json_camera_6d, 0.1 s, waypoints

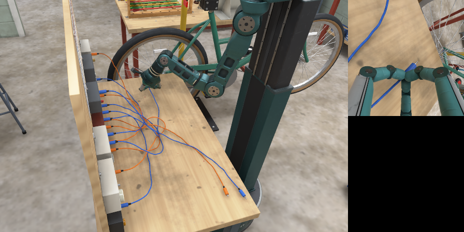R -136 -158 1517, -21 27 94, 71 -62 34, 2, tips 0 -10 136, 5 3 134, -9 5 136. Base. Camera 938, 5 -75 -66
{"arm": {"position": [-0.136, -0.158, 1.517], "rotation": [-0.678, -0.733, 0.065, 0.706, -0.623, 0.338], "gripper": 0.002, "thumb": [0.000, -0.010, 0.136], "index": [0.005, 0.003, 0.134], "middle": [-0.009, 0.005, 0.136]}, "base": [0.000, 0.000, 0.000]}

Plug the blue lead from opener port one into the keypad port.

{"arm": {"position": [-0.136, -0.159, 1.514], "rotation": [-0.678, -0.732, 0.067, 0.706, -0.623, 0.337], "gripper": 0.000, "thumb": [0.000, -0.004, 0.132], "index": [0.001, 0.000, 0.130], "middle": [-0.001, 0.001, 0.129]}, "base": [0.000, 0.000, 0.000]}
